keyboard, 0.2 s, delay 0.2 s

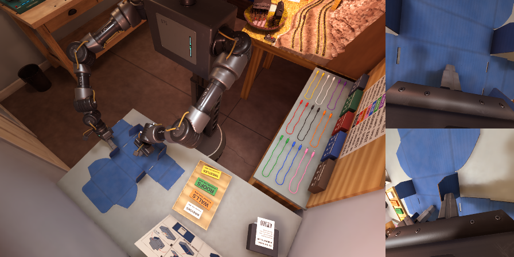R -479 1024 449, 28 86 -42, -72 48 50, 0. L -332 1071 425, -42 90 -13, -70 -23 68, 0. Base. Camera 1088, -2 88 48, 100 3 0

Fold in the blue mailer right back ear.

R> d12 f17 s9 k1 j2
